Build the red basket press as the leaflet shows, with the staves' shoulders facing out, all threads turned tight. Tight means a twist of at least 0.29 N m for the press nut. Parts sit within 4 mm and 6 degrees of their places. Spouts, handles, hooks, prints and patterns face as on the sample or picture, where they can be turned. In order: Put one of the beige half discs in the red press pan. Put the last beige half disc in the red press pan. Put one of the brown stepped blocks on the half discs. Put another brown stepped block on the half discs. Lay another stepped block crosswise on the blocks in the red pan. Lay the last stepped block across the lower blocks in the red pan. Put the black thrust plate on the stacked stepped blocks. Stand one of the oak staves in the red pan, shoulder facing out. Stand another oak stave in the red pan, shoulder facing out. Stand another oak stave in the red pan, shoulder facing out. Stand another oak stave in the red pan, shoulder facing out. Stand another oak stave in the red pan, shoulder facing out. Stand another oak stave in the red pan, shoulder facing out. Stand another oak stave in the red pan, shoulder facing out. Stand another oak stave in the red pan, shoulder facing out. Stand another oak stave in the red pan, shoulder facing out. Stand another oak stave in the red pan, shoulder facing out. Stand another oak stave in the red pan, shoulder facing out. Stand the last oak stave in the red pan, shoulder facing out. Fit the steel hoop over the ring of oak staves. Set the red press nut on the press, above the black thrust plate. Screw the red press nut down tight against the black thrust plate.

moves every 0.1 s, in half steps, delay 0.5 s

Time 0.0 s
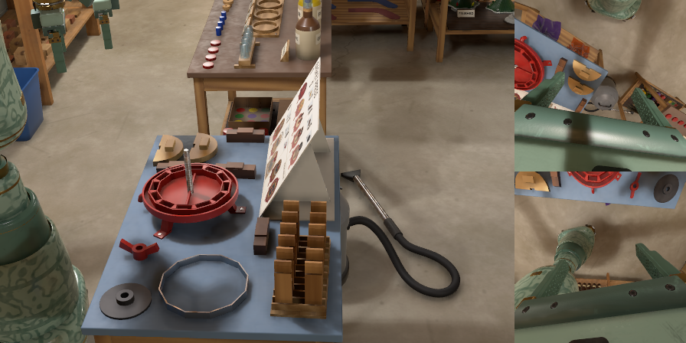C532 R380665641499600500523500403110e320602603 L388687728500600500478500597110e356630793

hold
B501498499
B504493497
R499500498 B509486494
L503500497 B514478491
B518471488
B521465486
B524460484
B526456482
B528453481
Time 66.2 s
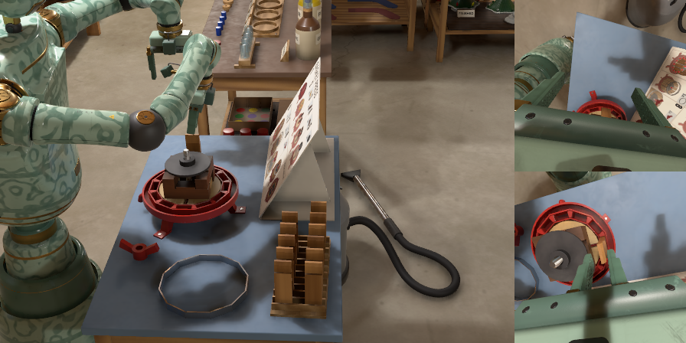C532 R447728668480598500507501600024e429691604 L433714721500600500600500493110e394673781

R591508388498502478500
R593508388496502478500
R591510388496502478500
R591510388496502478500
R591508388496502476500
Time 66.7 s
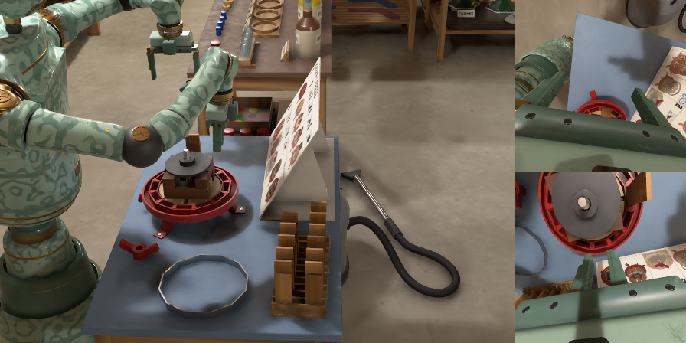C532 R467730644493600499508501600024e429692589 L433714721500600500600500493110e394673781

R590508390496502478500
R578512404497502482500e500498498
R563516423
R539526453499500494500
R519528479
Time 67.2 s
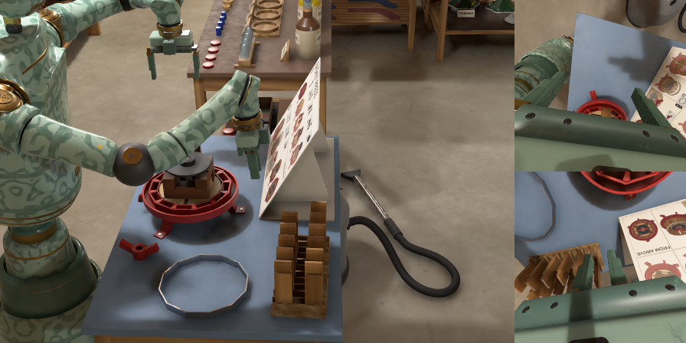C532 R491732615511599498510501600024e426697579 L433714721500600500600500493110e394673781

R505520495
hold
R500500502
hold
hold
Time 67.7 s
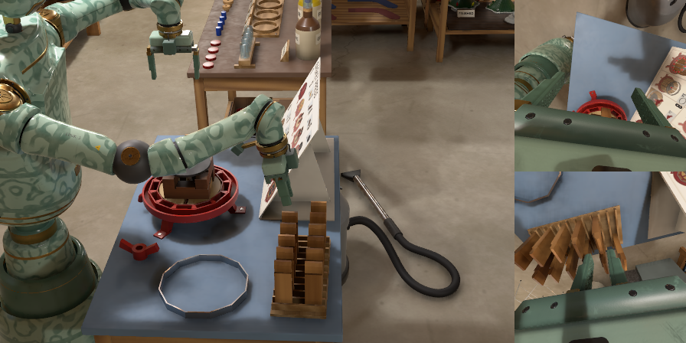C532 R507737595520598496511502599024e427695579 L433714721500600500600500493110e394673781

R498514500
R496530503
R498542502
R500542502
R498534500
R498522500
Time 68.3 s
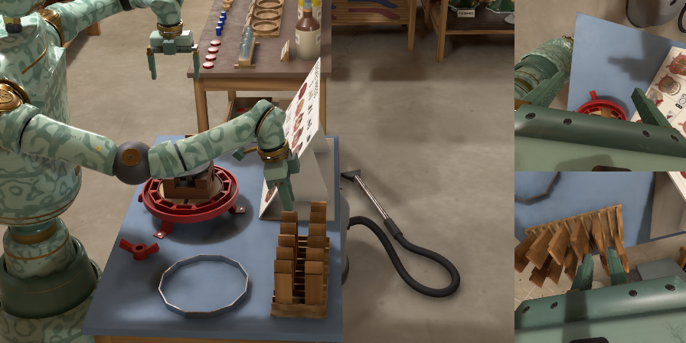C532 R507739595521598496511502599024e426696579 L433714721500600500600500493110e394673781

R500510500500500500500
R500504500500500502476
hold
R498498500
hold
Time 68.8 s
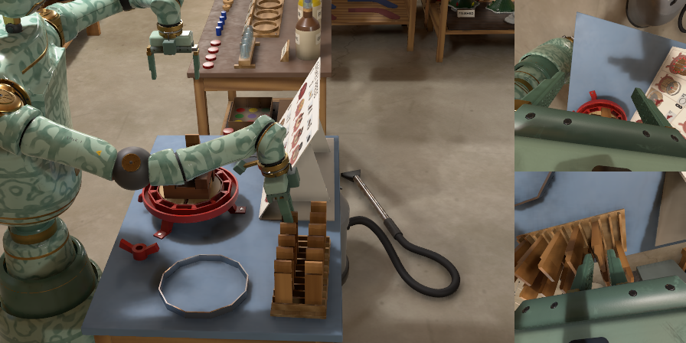C532 R507748595521598496511502599024e425700580 L433714721500600500600500493110e394673781

R498496500
R498476500
R496452501
R478430502500504498500
R456418503500514500500
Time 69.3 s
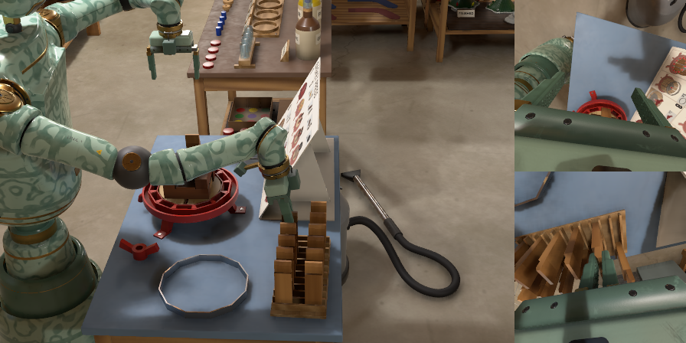C532 R507749595520598496511502599008e426700581 L433714721500600500600500493110e394673781

R432406505500536502500
R419396515502558502500e492472451
R408402535500572502500e497434446
R401416554501578504500e505404457
R396436571501582504500
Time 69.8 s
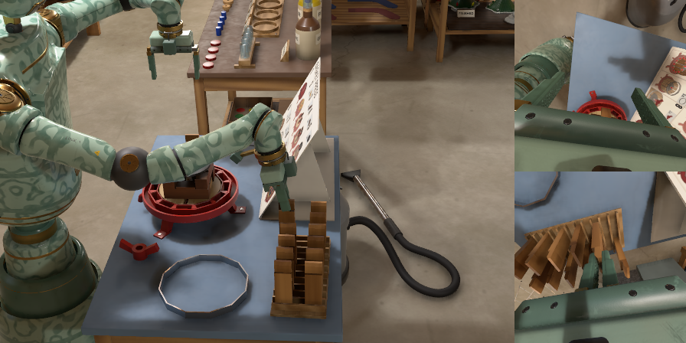C532 R504739596521598496513502599008e425699578 L433714721500600500600500493110e394673781

R396452586503584504500
R398458593503586504500
R398460593501586504500
R398460593501584504500
R398458595500584502500
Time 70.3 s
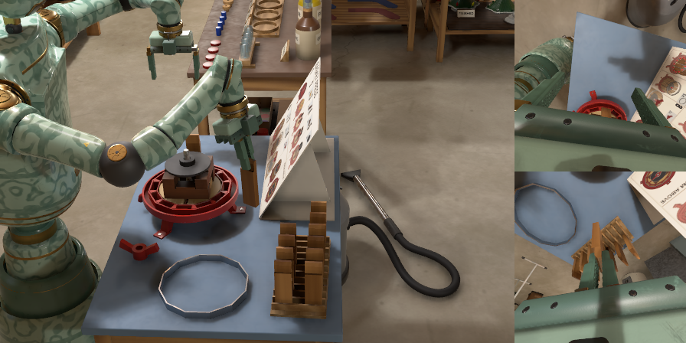C532 R483716604517597485564500577008e424688565 L433714721500600500600500493110e394673781

R396458598500586502500e493408572
R396458598500584502500
R399462599502578502500
R402470597502568502500e483444572
R413496587500546502500e492474566
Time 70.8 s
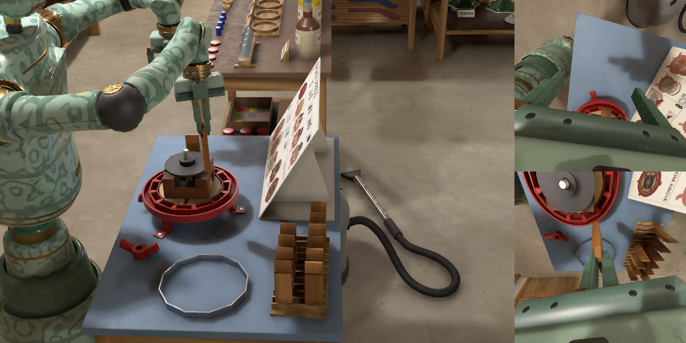C532 R460706625505598478598500521008e426660572 L433714721500600500600500493110e394673781

R431532572500524502500
R459578545
R483612523502504500500
R501622506502502500500
R506612499
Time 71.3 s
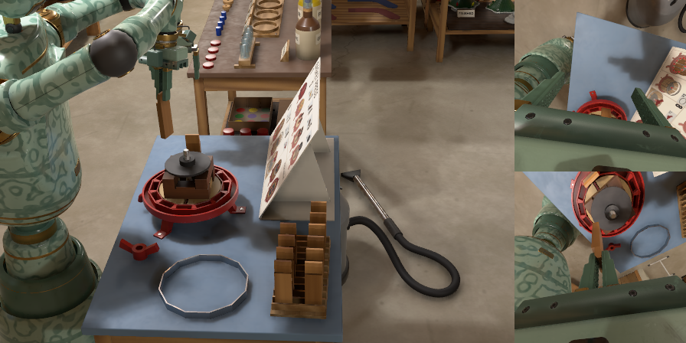C532 R432696652490598481586499450008e422640590 L433714721500600500600500493110e394673781

R504584497
R502552498
R500524498
hold
hold
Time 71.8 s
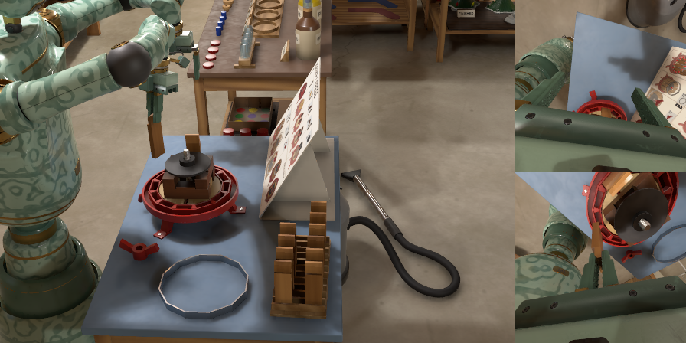C532 R426720660488598481583499444008e427650600 L433714721500600500600500493110e394673781

R500498500
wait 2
R502508498
R504518497
R502528498
R500532500e506530497
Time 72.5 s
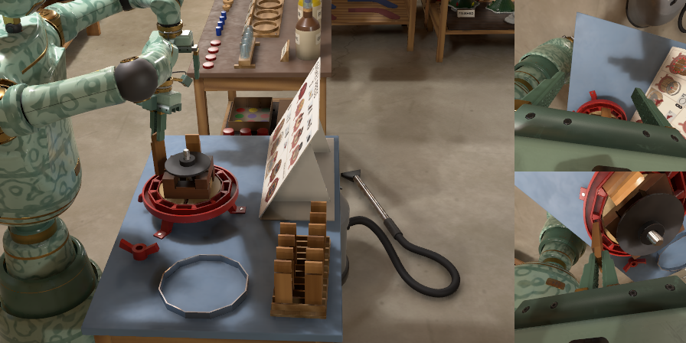C532 R426730660489598482583499444008e429658600 L433714721500600500600500493110e394673781

R498528500
R500520500
hold
hold
hold
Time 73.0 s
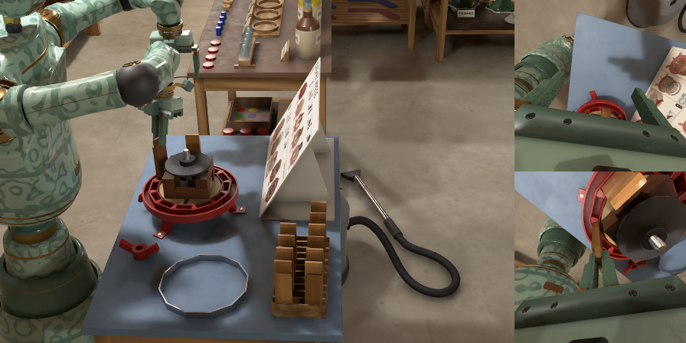C532 R427734660489598482583499444008e430661600 L433714721500600500600500493110e394673781

R500500500500500500516
hold
R498498500
R498492500
R498474498
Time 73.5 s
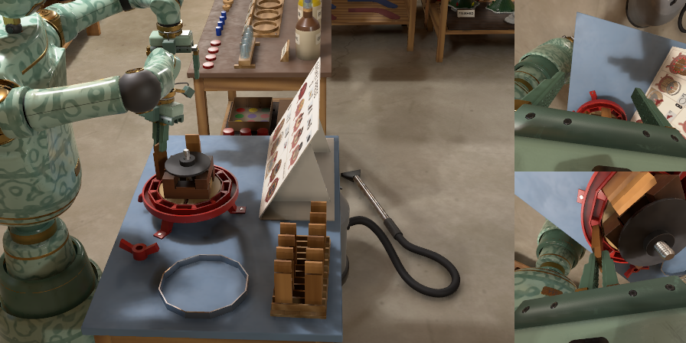C532 R427737660488598482583499444008e431665600 L433714721500600500600500493110e394673781

R501456496
R512440486500496500500
R526436474500490500500
R551450449500474500500
R570470430500454500500
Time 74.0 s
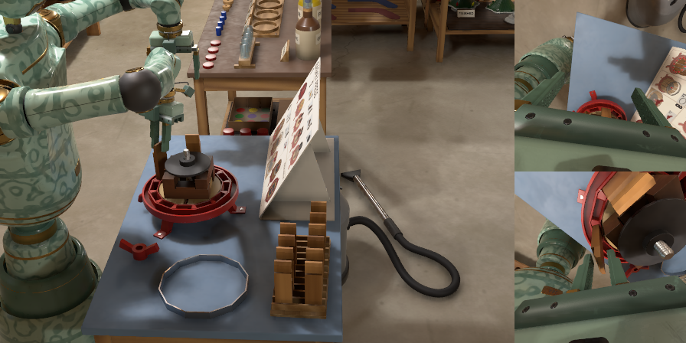C532 R427736660488598482583499444024e431664600 L433714721500600500600500493110e394673781

R586492417500436500500
R595508410500422500500
R598516405500416498500
R600518405500416498500
R600518405500416498500e488578435
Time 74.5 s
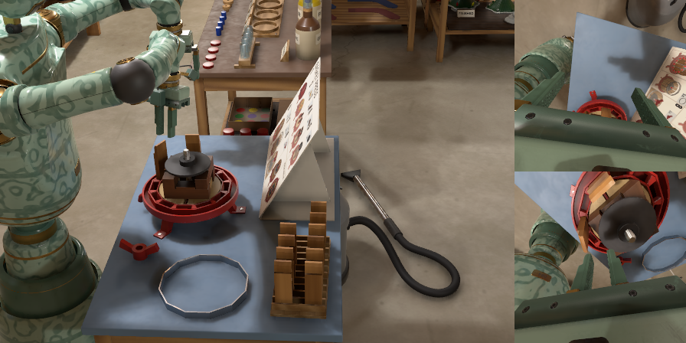C532 R434723652491598481589499455024e429656594 L433714721500600500600500493110e394673781

R602518405498416498500
R600518407497416496500
R600516407499414496500
R598516407499414496500
R598516407499416496500
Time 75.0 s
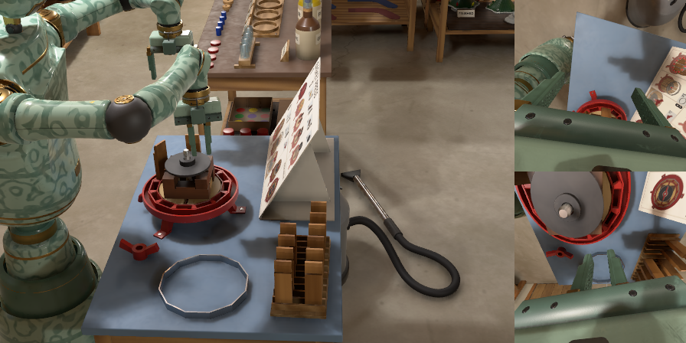C532 R459725629504598480597501523024e428668575 L433714721500600500600500493110e394673781

R598518407497420496500
R595518412497428496500
R583520424500450498500
R567524439500472498500
R541528463
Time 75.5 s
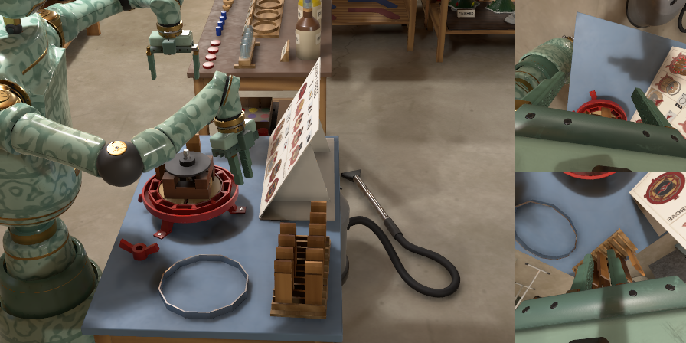C532 R484730605516598488554501584024e423687564 L433714721500600500600500493110e394673781

R520530485
R506520497499500496500
hold
hold
hold
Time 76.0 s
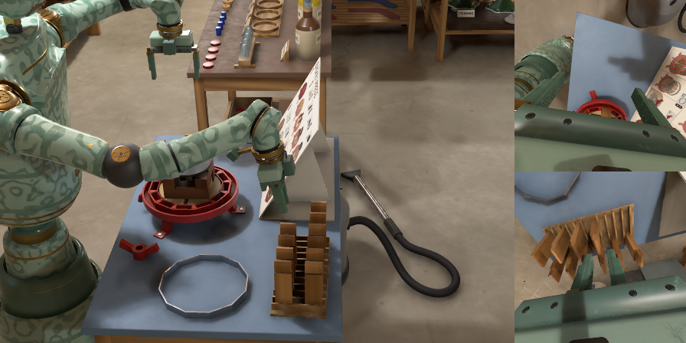C532 R505735585519598496511502599024e424691568 L433714721500600500600500493110e394673781

R496516501
R494530501
R496542501
R498540500
R498534500
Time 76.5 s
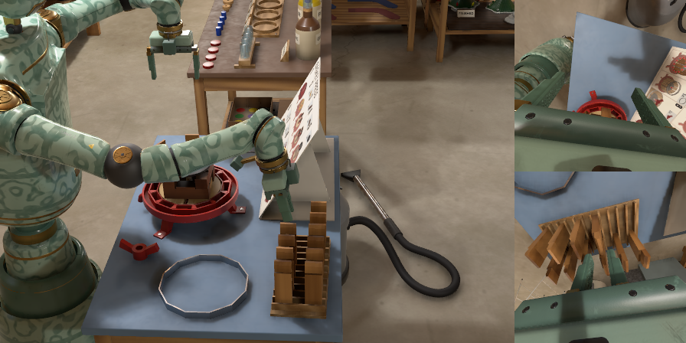C532 R506738584520598496511502599024e425692569 L433714721500600500600500493110e394673781

R500522500
R500512500
R498504500500500500476
hold
hold
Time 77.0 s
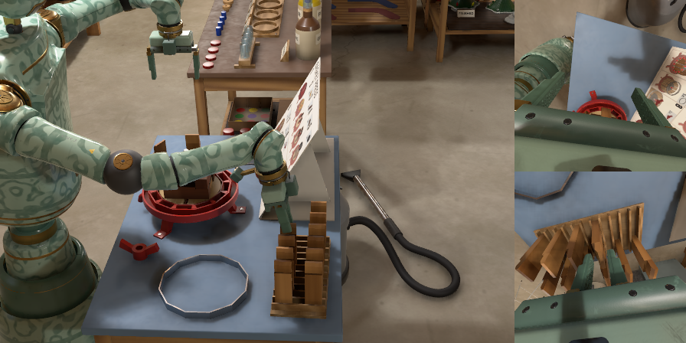C532 R505747584520598496511502599024e424695569 L433714721500600500600500493110e394673781

hold
R500496500
R500478500
R498458500
R498452500
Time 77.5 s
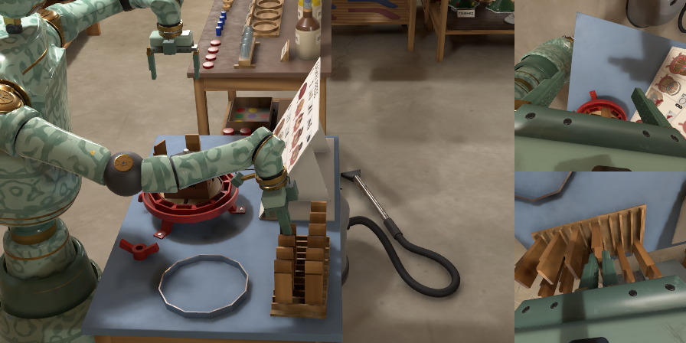C532 R505749584520598496511502599008e424697570 L433714721500600500600500493110e394673781

R494456503500502500500
R475460518500506500500
R451462536500514500500
R425458553500534502500e484492462
R409452565500552502500e486478466
R400448573502560502500
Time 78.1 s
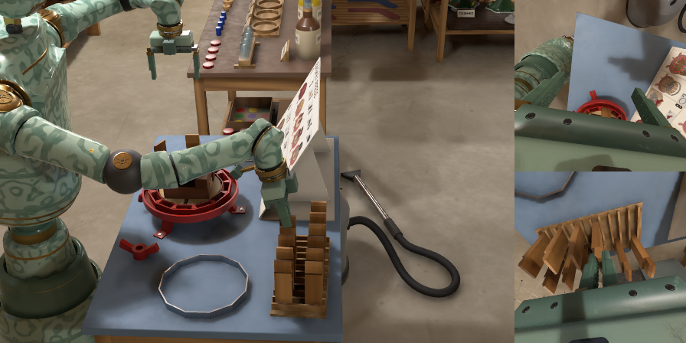C532 R505743584521598496511502599008e424694569 L433714721500600500600500493110e394673781

R396450573503564504500
R396450573503566504500
R399450575501566504500
R397450575501566504500
R396448573500568502500
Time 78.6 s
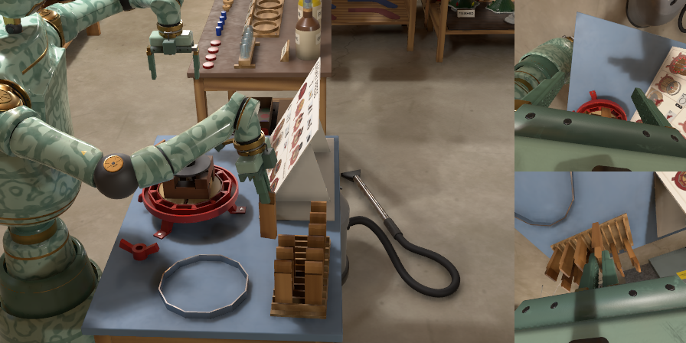C532 R492732594520598491533501594008e421692561 L433714721500600500600500493110e394673781

R396448573500568502500
R396448573500566502500
R395448576501566504500
R397452575500564502500
R399470575500550502500
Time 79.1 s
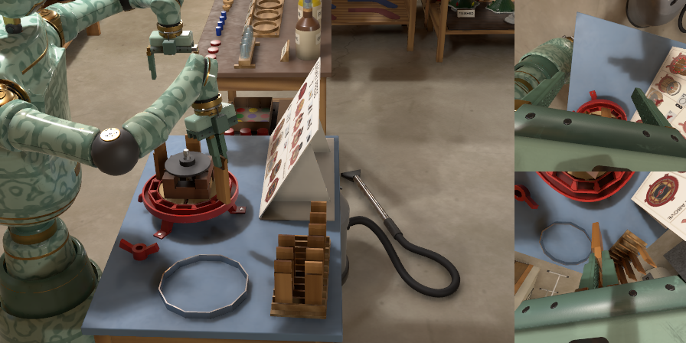C532 R467719614514598483579500562008e423676561 L433714721500600500600500493110e394673781

R407494574500532502500
R425538563500516502500e515506558
R447576551e526544550
R469598535502502502500
R483596523
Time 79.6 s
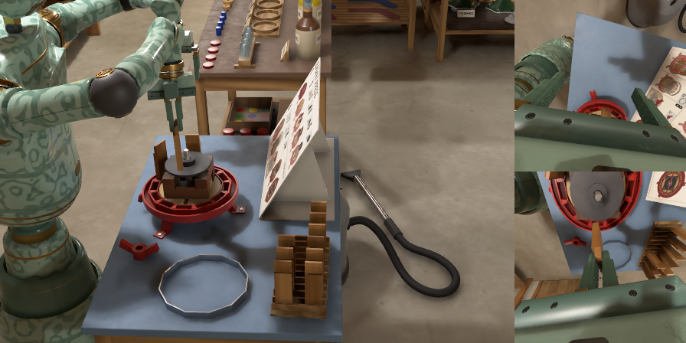C532 R441706632503597478600499508008e424650574 L433714721500600500600500493110e394673781

R490574514
R495546507
R499520504
R498506502
hold
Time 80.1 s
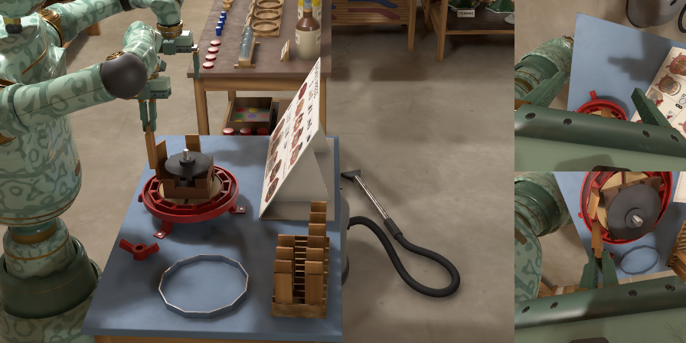C532 R424718647499597477600499493008e427652588 L433714721500600500600500493110e394673781

hold
R500506498
R498514500
R498520500
R498520500
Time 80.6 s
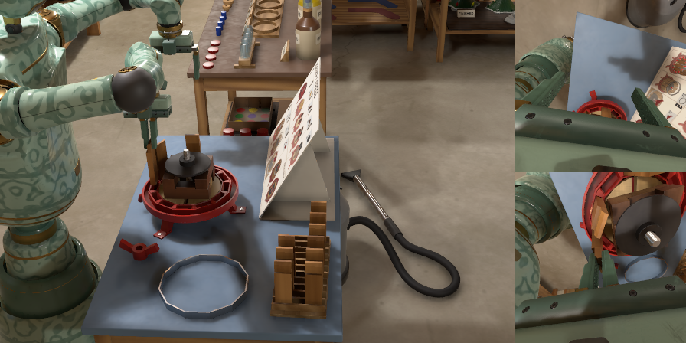C532 R423729649499598478600500493008e430660590 L433714721500600500600500493110e394673781

R500522500
R498524500
R500520500
R500514500
hold
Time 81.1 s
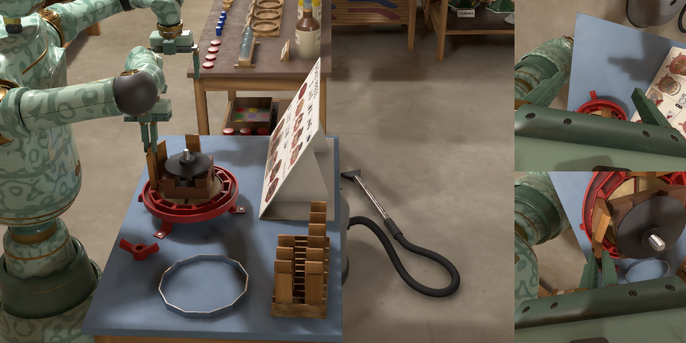C532 R423733649499598478600500493008e430661591 L433714721500600500600500493110e394673781

hold
R500502500502500500500
hold
R498502500502500500516
hold
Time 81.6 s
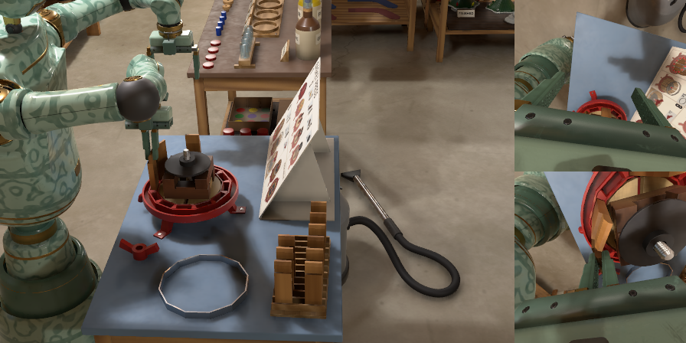C532 R423737649499597478600500493008e431665591 L433714721500600500600500493110e394673781

R500500500
R500496500500500500500
R500492500
R498478500
R498460500
R498454498
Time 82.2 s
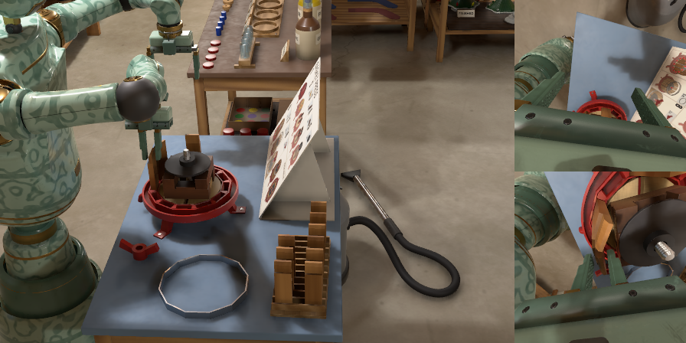C532 R423738649499598478600500493024e431666591 L433714721500600500600500493110e394673781

R503460495e495476493
R519476481500498500500e496492476
R542490461500492500500e497510454
R567502437500476500500
R586506419500460500500
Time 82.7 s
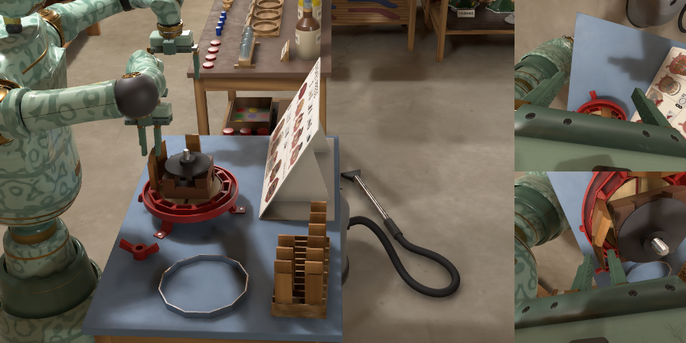C532 R423733649499598478600500493024e430662591 L433714721500600500600500493110e394673781

R595506410500448498500
R597506409500440498500
R597508409500438498500
R597508409500438498500
R599506409500438498500
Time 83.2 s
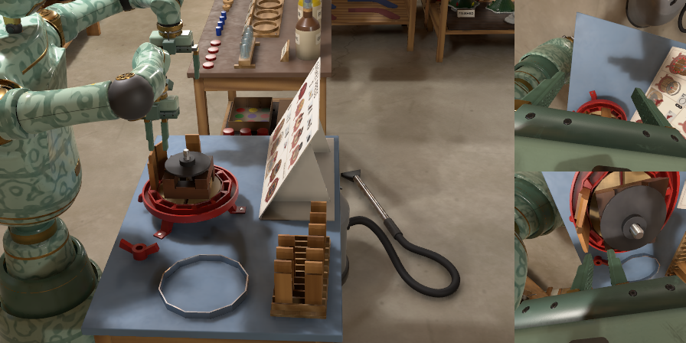C532 R431728642500598478600500501024e429662582 L433714721500600500600500493110e394673781

R599506411498436498500
R597506411498436498500
R597506411499438496500
R597506411499438496500
R597506411499438496500
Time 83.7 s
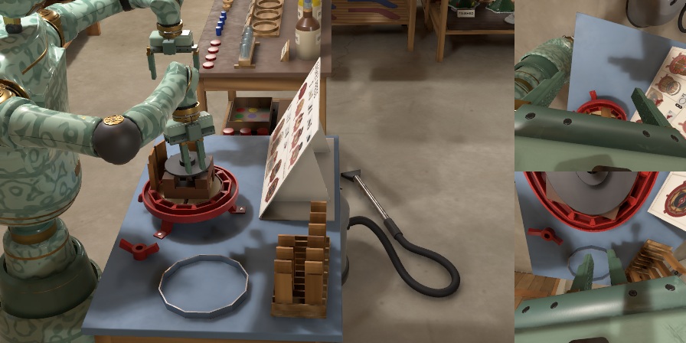C532 R456730618510598482587501549024e423674561 L433714721500600500600500493110e394673781

R595506414500442498500
R594508416500448498500
R582512428499464496500
R562518445499480496500
R538524470
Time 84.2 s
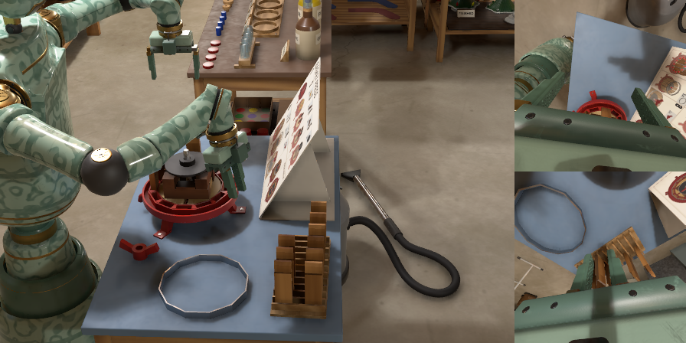C532 R478732597517598488552502585024e417686553 L433714721500600500600500493110e394673781

R518526489
R506516499
hold
hold
hold
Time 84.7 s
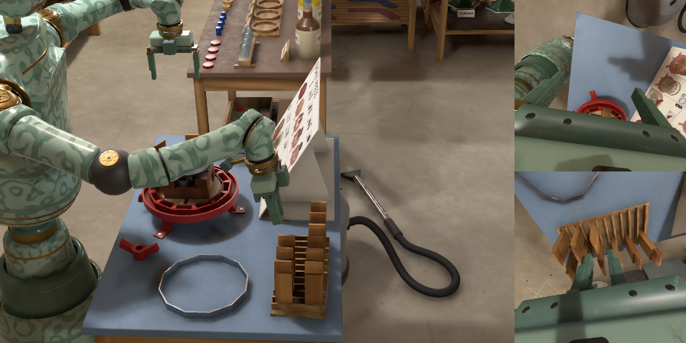C532 R502735575519598496511501599024e421689560 L433714721500600500600500493110e394673781

R500500500
R500508500
R500522500
R500534500
R500540500
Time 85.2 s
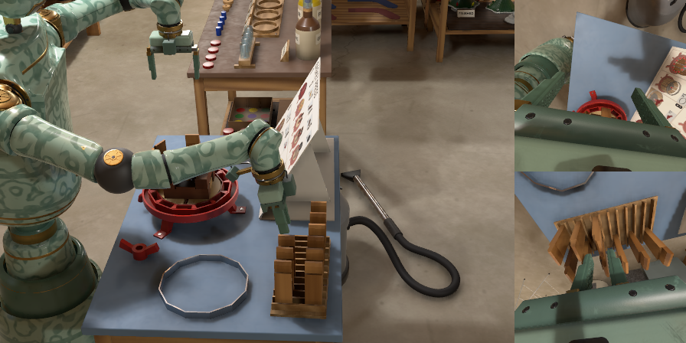C532 R504739573520598496510502599024e422690562 L433714721500600500600500493110e394673781

R500538500
R500528500
R500516500
hold
R498502500500500500476
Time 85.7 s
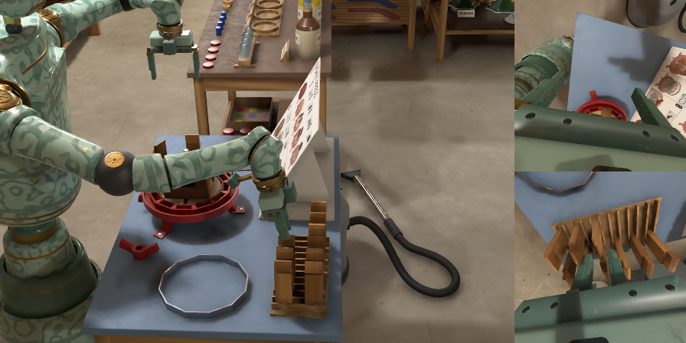C532 R504744573520598496511502599024e422691562 L433714721500600500600500493110e394673781

hold
hold
hold
R498486500
R498464500
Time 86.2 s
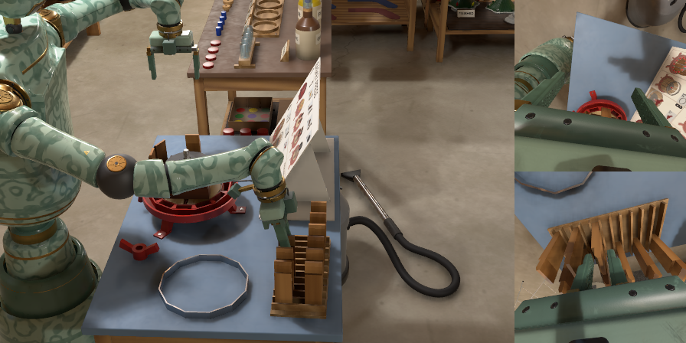C532 R504750573520598496510502599024e422694564 L433714721500600500600500493110e394673781

R491444508500502500500
R475432518500504500500
R449434537500512500500
R421448553500522502500
R399466565500534502500e470484450
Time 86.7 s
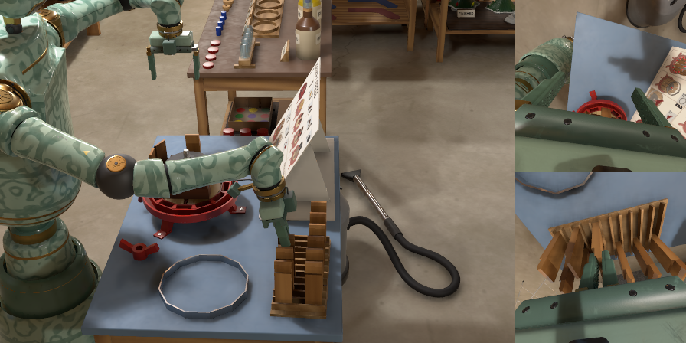C532 R504748573520598496511502599008e421694563 L433714721500600500600500493110e394673781

R386480571502540502500e473480456
R380488574502544502500
R379492576503544504500
R381492576501544504500
R380490574501544504500
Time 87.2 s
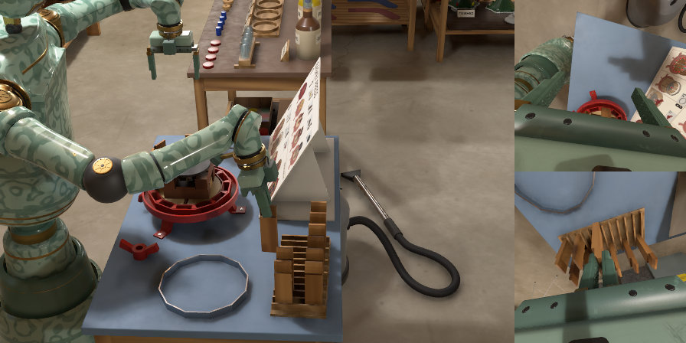C532 R492733582521598493522502598008e418690555 L433714721500600500600500493110e394673781

R380490574500544502500
R378490574500546502500
R379490576501546504500
R379490576501544504500
R385490575500540502500
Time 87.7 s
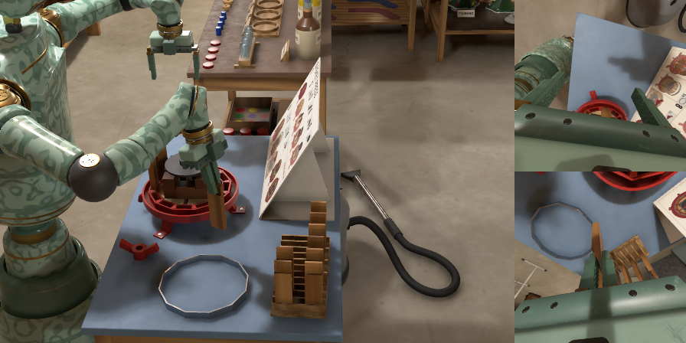C532 R463730601518597487557501582008e413684547 L433714721500600500600500493110e394673781

R394492572500530502500
R424498569500520502500
R470508566
R509514555e521516555
R526514536
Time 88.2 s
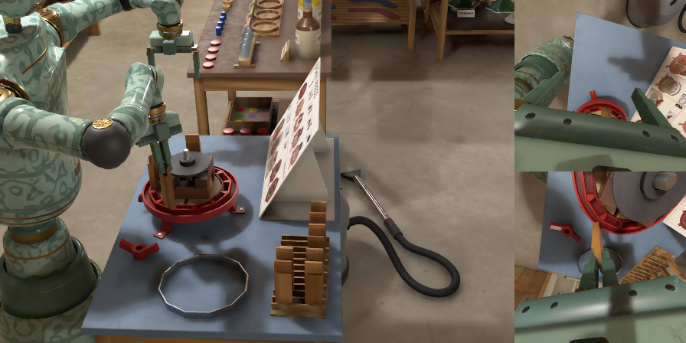C532 R433727620512597481584500554008e420671556 L433714721500600500600500493110e394673781

R523508519
hold
R500500502
hold
R500500500
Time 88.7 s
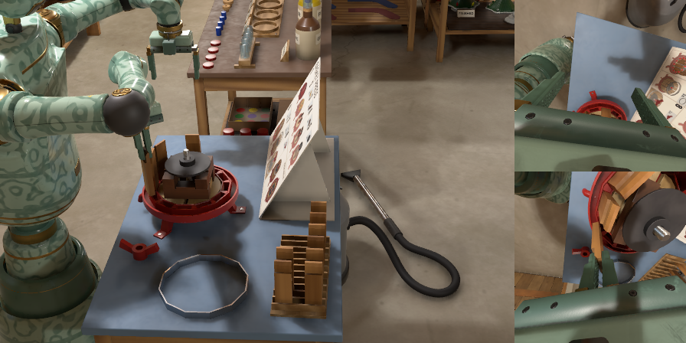C532 R423729636509597480590501544008e428665575 L433714721500600500600500493110e394673781

hold
hold
R498506498500500502500
R500514498
R500520498
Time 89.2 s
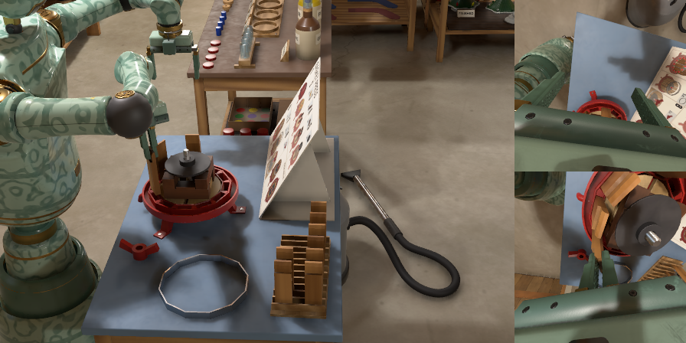C532 R425729638510598480590500544008e428667577 L433714721500600500600500493110e394673781

R500520500
R498522500
R498524500
R500520500
R500514500
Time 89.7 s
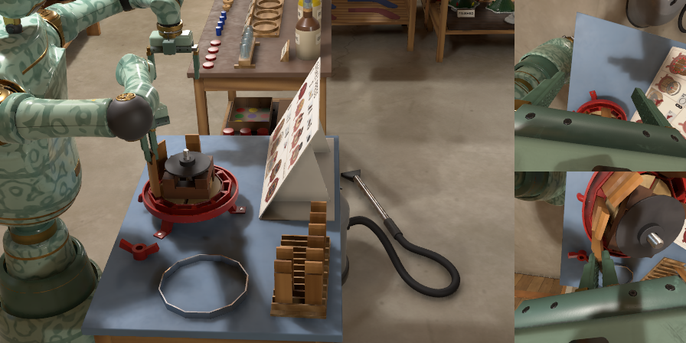C532 R425731637509598480590501544008e429668577 L433714721500600500600500493110e394673781

hold
R500502500
hold
hold
R500500500502500500516
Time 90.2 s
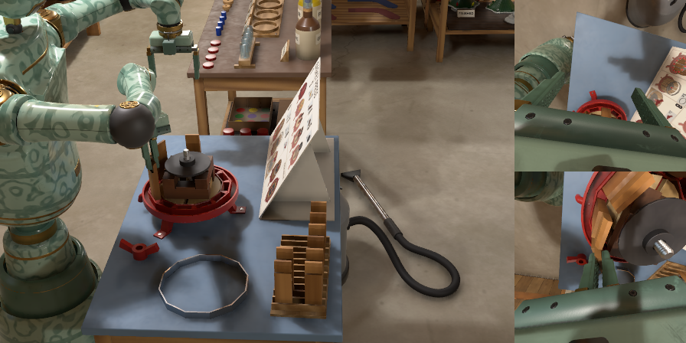C532 R425737637509598480590501544008e429673577 L433714721500600500600500493110e394673781

hold
R500498500
R500492500
R498474500
R498458498
R500454498
